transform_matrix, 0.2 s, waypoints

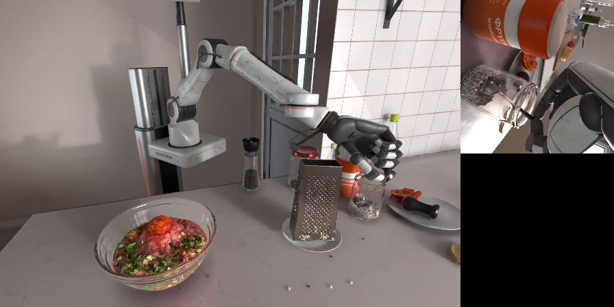R 942 -113 122, 73 -45 -51, 44 89 -15, 0, tips 24 54 155, 26 76 157, 9 62 99, -14 58 87, -30 57 79. Camera 964 -768 408, -58 73 -35, 79 61 -3
matrix: -0.519 0.438 0.734 0.942 0.109 0.886 -0.451 -0.113 -0.848 -0.154 -0.507 0.122; gripper: 0.000; thumb: 0.024 0.054 0.155; index: 0.026 0.076 0.157; middle: 0.009 0.062 0.099; ring: -0.014 0.058 0.087; little: -0.030 0.057 0.079

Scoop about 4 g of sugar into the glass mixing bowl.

matrix: -0.519 0.438 0.734 0.942 0.109 0.886 -0.451 -0.113 -0.848 -0.154 -0.507 0.123; thumb: 0.024 0.057 0.152; index: 0.027 0.073 0.155; middle: 0.008 0.062 0.100
